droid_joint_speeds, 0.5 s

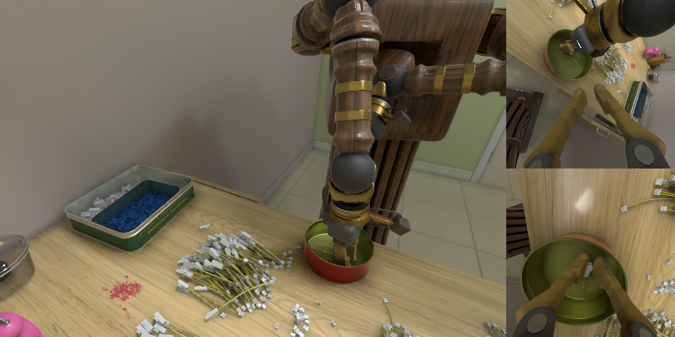R joints 110 -9 3 84 16 -25 -64, 497 -138 777, -1 12 -99, 86 -51 -7, 8. L joints 86 1 78 115 38 75 -15, 370 -150 927, 53 -41 -74, 44 -61 65, 14. Torso joints 400. Camera 887 -258 1204, -85 -15 -50, -17 99 -1

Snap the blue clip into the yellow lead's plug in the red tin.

[0.01, 0.01, 0.14, 0.04, -0.49, 0.01, -0.66, 1.00, 0.07, -0.12, 0.08, 0.10, 0.08, 0.24, 0.11, 0.86, 0.001]
